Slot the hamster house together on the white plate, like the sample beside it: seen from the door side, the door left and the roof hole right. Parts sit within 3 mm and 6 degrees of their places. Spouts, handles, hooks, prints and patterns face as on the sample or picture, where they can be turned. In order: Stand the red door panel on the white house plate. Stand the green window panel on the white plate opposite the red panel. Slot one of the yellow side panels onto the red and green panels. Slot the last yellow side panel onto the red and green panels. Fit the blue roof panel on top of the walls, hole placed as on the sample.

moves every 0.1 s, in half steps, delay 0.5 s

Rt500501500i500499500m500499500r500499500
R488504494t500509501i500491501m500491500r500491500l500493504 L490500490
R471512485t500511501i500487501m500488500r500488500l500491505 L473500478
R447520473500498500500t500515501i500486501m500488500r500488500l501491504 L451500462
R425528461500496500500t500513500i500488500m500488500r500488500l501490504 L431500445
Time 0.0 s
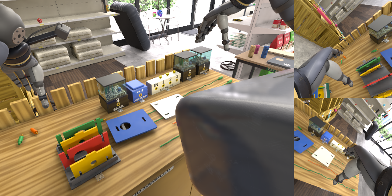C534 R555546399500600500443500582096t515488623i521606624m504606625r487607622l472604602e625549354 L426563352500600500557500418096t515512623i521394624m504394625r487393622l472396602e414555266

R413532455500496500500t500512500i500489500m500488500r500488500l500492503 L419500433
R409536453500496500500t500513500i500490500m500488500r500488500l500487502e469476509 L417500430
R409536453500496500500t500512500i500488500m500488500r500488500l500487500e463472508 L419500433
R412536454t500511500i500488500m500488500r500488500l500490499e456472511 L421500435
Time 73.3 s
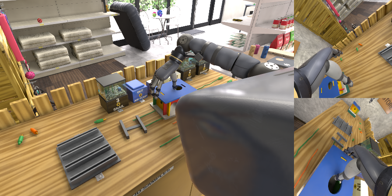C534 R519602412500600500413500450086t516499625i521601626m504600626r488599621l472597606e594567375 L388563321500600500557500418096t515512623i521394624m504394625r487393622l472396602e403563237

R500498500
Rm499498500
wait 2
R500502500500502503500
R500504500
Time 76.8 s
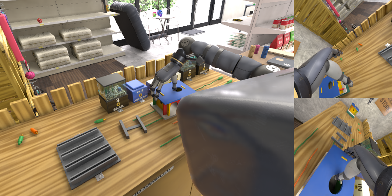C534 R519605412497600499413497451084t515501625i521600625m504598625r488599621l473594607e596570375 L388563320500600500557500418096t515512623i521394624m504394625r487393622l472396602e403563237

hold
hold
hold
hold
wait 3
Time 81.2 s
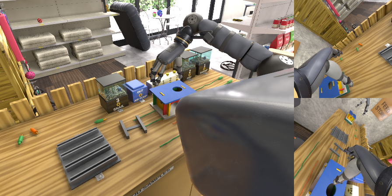C534 R520581402497600499413497451096t515488623i521606624m504606625r488607621l473603603e598561372 L388563321500600500557500418096t515512623i521394624m504394625r487393622l472396602e403564237

hold
hold
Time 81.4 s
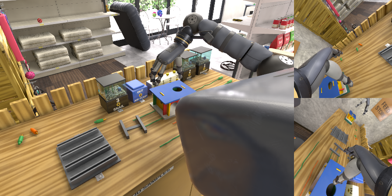C534 R520581402497600499413497451096t515488623i521606624m504606625r488607621l473603603e598561372 L388563321500600500557500418096t515512623i521394624m504394625r487393622l472396602e403564237

hold
hold
hold
hold
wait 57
done
